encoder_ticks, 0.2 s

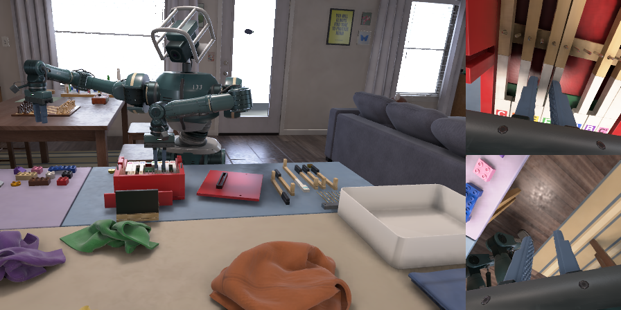R joints 81 116 -65 107 -81 104 19, 217 -569 176, -1 0 -100, -43 -90 0, 28. L joints 98 7 -101 104 -85 79 109, 350 -49 55, 1 0 -100, 23 -97 0, 18. Torso joints 265. Base. Camera 1622 259 507, -95 -2 -30, -4 100 4
2965,3370,1304,3268,1128,3235,2260,28,3161,2125,904,3230,1076,2947,3292,18,265,0,0,2048

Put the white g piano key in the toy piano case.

2965,3370,1304,3268,1128,3236,2260,28,3197,2138,942,3235,1120,2982,3283,18,266,0,0,2048
